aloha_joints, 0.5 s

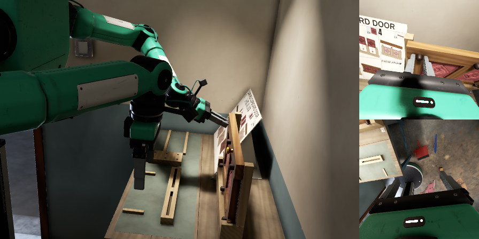R joints 83 64 -86 122 -94 89 -122, 480 -300 1138, 0 0 -100, 0 -100 0, 110. L joints 71 52 -104 109 -6 -57 -79, 681 263 1053, 91 0 -42, 0 -100 -1, 23. Torso joints 817. Base. Camera 585 -981 1519, -5 93 -35, 99 8 7
[1.243, 0.916, -1.807, 1.906, -0.104, -0.995, -1.378, 0.20, 1.442, 1.120, -1.502, 2.128, -1.644, 1.560, -2.135, 1.00, 0.817, 0.000, 0.000, 0.000]

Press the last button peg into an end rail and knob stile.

[1.243, 0.945, -1.806, 1.971, -0.105, -1.032, -1.387, 0.57, 1.442, 1.121, -1.502, 2.129, -1.644, 1.560, -2.134, 1.00, 0.817, 0.000, 0.000, 0.000]
